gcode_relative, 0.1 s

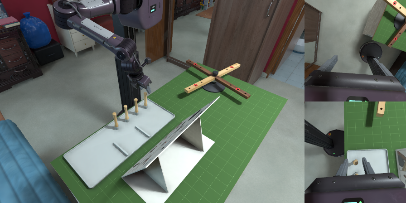R 286 -386 135, 8 41 -91, 98 -19 0, 43. L 338 404 361, 0 0 -100, 0 -100 0, 110. Base. Camera 711 -1063 761, -37 65 -67, 87 49 0

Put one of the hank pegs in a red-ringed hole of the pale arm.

T1 G91 G1 X-0.2 Y0.1 Z-4.3 A0.0 B0.0 C0.0 S36.0
